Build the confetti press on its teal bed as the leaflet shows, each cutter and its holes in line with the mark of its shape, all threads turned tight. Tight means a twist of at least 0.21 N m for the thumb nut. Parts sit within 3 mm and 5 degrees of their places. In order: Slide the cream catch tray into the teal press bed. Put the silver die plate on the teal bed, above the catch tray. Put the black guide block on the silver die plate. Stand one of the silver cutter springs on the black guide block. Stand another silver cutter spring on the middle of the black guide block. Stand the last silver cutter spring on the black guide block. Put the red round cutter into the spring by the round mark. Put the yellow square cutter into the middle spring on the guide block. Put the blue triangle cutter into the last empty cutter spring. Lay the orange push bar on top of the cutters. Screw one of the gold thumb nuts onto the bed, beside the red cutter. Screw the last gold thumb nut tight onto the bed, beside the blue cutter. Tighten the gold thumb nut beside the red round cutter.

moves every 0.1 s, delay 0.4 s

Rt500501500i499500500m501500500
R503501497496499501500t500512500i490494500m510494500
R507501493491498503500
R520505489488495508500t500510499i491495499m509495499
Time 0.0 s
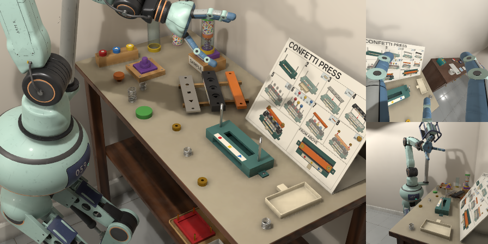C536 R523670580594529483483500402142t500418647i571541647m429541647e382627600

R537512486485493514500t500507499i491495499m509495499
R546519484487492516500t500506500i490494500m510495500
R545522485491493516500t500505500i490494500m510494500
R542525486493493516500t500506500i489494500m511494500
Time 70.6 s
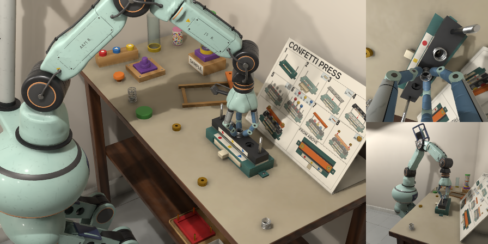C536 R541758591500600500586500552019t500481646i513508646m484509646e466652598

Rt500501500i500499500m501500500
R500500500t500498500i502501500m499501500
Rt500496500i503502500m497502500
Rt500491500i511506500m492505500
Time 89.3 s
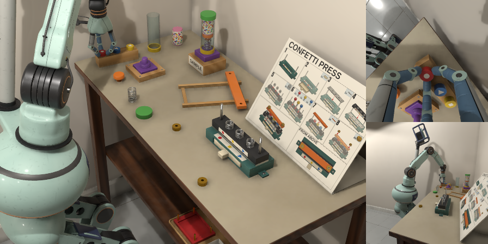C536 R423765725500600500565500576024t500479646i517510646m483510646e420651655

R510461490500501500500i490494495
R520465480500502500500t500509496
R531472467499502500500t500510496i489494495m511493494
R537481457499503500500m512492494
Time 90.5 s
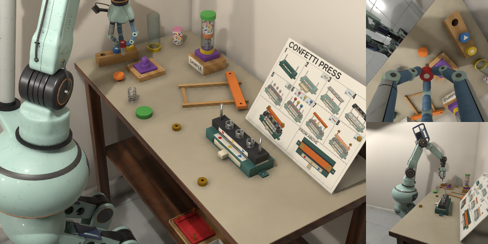C536 R448740694500600501570500572024t500479646i517510646m483510646e424633623

R537494447499504500500
R537494448499504500500
R537495449499504499500
R539495449499504499500
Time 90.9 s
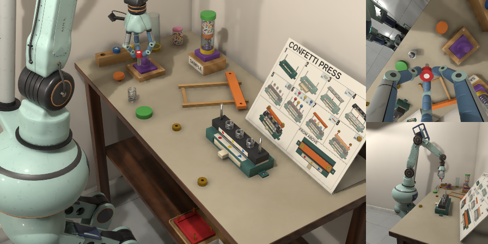C536 R463737671500600501574500567024t500479646i517510646m483510646e421629610

R540495450499504499500
R542496450499504499500
R544497452499504500500
R547498453499503500500
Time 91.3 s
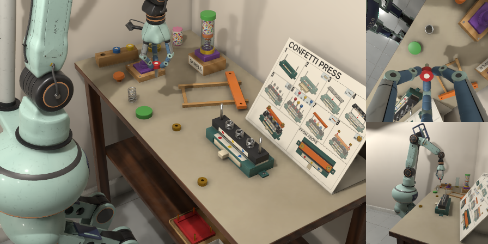C536 R479734648499600501578500563024t500479646i517510646m483510646e418628604

R549500457499503499500
R550503460499503499500
R552508465499503499500
R552512471499503499500
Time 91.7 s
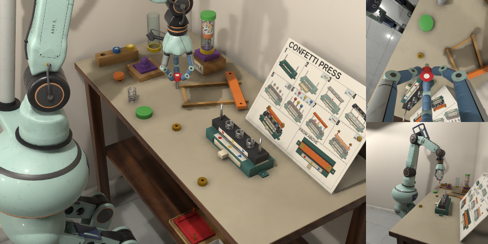C536 R494732629500600501581500559024t500479646i517510646m483510646e423629605

R546517480499502499500
R537521488499502499500
R523521494
R511518498
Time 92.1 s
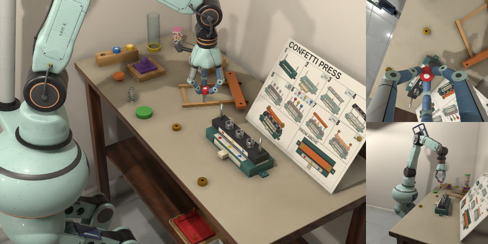C536 R515732610499600501584500555024t500479646i517510646m483510646e439634604

R504511499
R501504500
hold
hold
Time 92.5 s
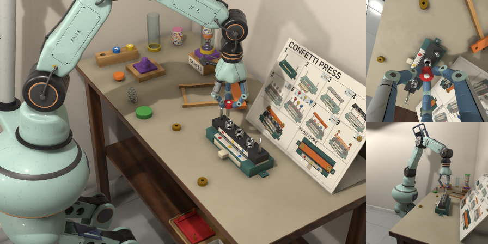C536 R533741602499600500586500552024t500479646i517510646m483510646e454643602

hold
R500502501499500500500
R500505501
R500506501499500501500
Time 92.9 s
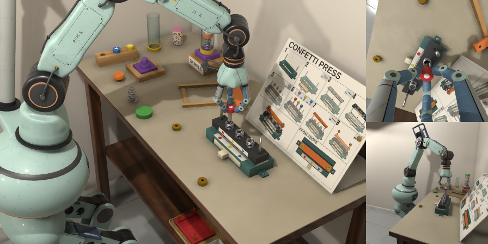C536 R534744602500600500585500552024t500479646i517510646m483510646e456644602

R500505500
R500505500
R500505500
R500505500
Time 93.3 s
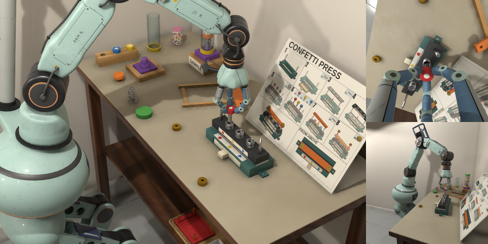C536 R534745602500600499585501552024t500479646i517510646m483510646e456644603

R500505500
R500506500
R500506500
R500506500
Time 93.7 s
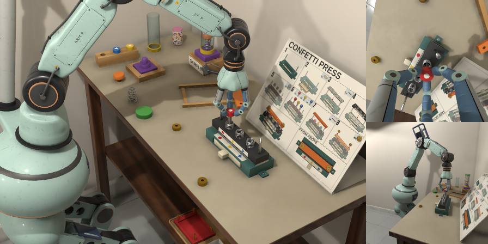C536 R534747602499600498585502552024t500479646i517510646m483510646e457645603

R500505500
R500505500
R500505500
R500506500
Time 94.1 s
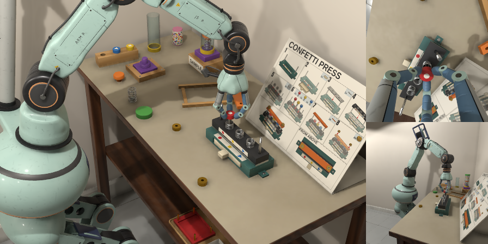C536 R534750602499600498585502552024t500479646i517510646m483510646e458646603

R500506500i490492495m511492494
R500505500
R500504500
R500503500
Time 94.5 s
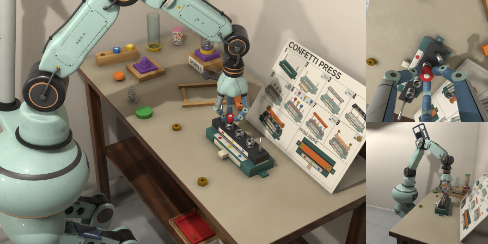C536 R534752602499600498585502552024t500479646i517510646m483510646e459647603

hold
hold
hold
Rt500509496i492494496m509493495
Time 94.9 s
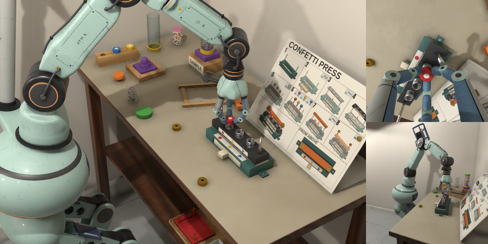C536 R534754602499600498585501552024t500479646i517509646m483509646e460647603

Rt500503499i497498499m503497499
Rt500499500i501500500m499500500
Rt500497500i503501500m498502500
Rt500496500i504502500m496503500
Rt500485500i513508500m486508500
Rt500488500m488507500
Rm492505500
Ri503502500
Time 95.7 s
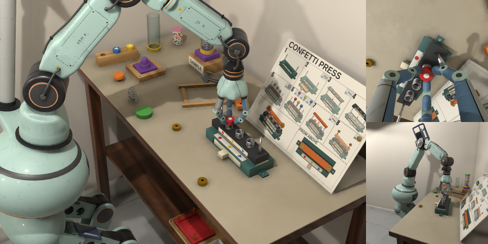C536 R534754602499600498585501552028t500477646i519510646m481510646e460647603

hold
hold
hold
R500499500
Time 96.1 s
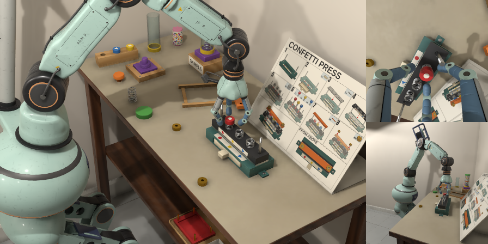C536 R534754602499600498585501552054t500464646i530517646m470517647e460647603

R500497500
R500494500
R500486500
R499476501
R492469512500500497500
R483467526499500493500
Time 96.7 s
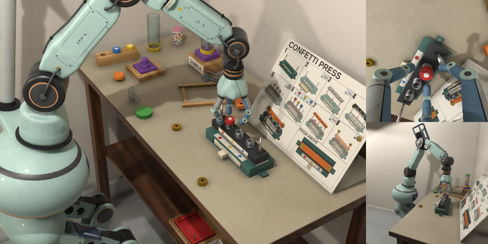C536 R534754602499600498585501552056t500464646i531517646m469518647e460647603

R473475539499497487500
R467487547501494482500
R464494550505491478500
R464498550509490477500
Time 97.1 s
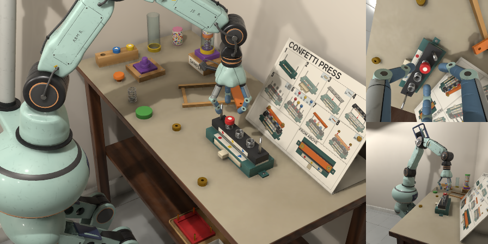C536 R532743606503600498586499552056t500464646i531518646m469518647e455643603

R465502548512489479500
R465504549513488481500
R465504550512487485500
R464505552511486490500
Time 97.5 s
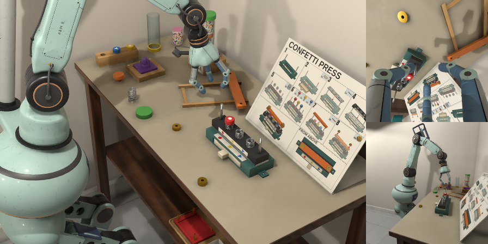C536 R519737626531595503576473559056t500464646i531518646m469518647e432632606

R464507554508485495500
R464507555505485500500
R463507557504485502500
R463508558503485503500
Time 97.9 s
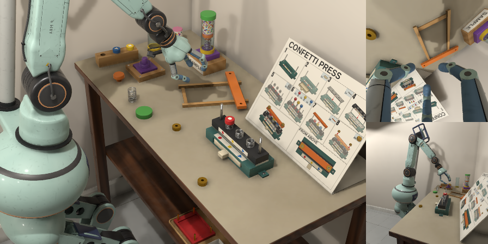C536 R504738649552581527553445564056t500464646i531518646m469518647e417627603

R463509558500485505500
R463509558497485507500
R463509558492485511500
R464509558487485514500
